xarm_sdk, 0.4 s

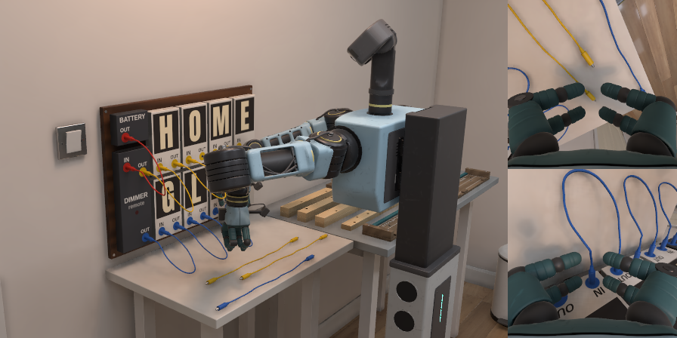R 550 50 85, 7 49 -87, 2 87 49, 24, tips 19 -20 109, 19 20 109, -19 21 109, -19 -22 109. L 317 283 86, -2 8 -100, -80 59 7, 18, tips 19 17 109, 19 -17 109, -19 -17 109, -19 17 109. Base. Camera -668 1423 741, 61 -75 -27, -78 -63 1
right.set_servo_cartesian([550.1, 49.5, 84.9, 150.5, 3.0, 176.8])
right.set_gripper_position(181)
right.move_thumb(18.6, -20.0, 108.8)
right.move_index(18.6, 19.9, 108.7)
right.move_middle(-18.6, 21.4, 108.8)
right.move_ring(-18.6, -21.6, 109.1)
left.set_servo_cartesian([317.2, 283.3, 85.9, 176.2, 3.2, -126.7])
left.set_gripper_position(135)
left.move_thumb(18.7, 17.1, 109.4)
left.move_index(18.6, -16.8, 109.1)
left.move_middle(-18.6, -17.0, 109.1)
left.move_ring(-18.6, 16.5, 109.0)
base.move(0.0, 0.0, 0.0)

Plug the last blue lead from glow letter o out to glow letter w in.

right.set_servo_cartesian([484.2, 52.0, 102.1, 155.3, -1.6, 159.8])
right.set_gripper_position(135)
right.move_thumb(18.6, -17.7, 108.6)
right.move_index(18.6, 17.2, 108.5)
right.move_middle(-18.6, 17.3, 109.0)
right.move_ring(-18.6, -17.7, 108.8)
left.set_servo_cartesian([280.8, 350.8, 66.6, 178.6, 1.7, -106.8])
left.set_gripper_position(138)
left.move_thumb(18.7, 17.3, 109.5)
left.move_index(18.6, -17.5, 108.9)
left.move_middle(-18.6, -17.4, 109.0)
left.move_ring(-18.6, 16.8, 109.2)
